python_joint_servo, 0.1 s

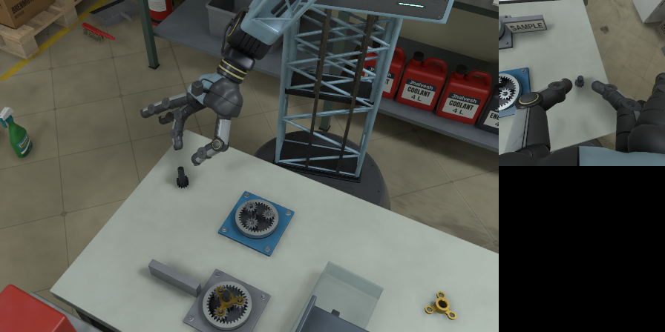R joints -11 56 -41 144 -15 -55 130, 536 -271 97, 58 -37 -73, -49 -87 5, 35, tips 0 -30 176, 30 125 157, 0 28 178, -30 118 163. Torso joints 695. Camera 1208 16 903, -62 -14 -77, -23 97 0
arm.servo_j([-0.200, 0.983, -0.708, 2.508, -0.259, -0.963, 2.272])
arm.gripper.move(0.035)
arm.move_thumb(0.000, -0.030, 0.176)
arm.move_index(0.030, 0.125, 0.157)
arm.move_middle(0.000, 0.028, 0.178)
arm.move_ring(-0.030, 0.118, 0.163)
torso.move(0.695)

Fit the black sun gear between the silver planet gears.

arm.servo_j([-0.205, 0.992, -0.714, 2.496, -0.263, -0.956, 2.284])
arm.gripper.move(0.027)
arm.move_thumb(0.000, -0.026, 0.176)
arm.move_middle(0.000, 0.024, 0.178)
arm.move_ring(-0.030, 0.125, 0.157)
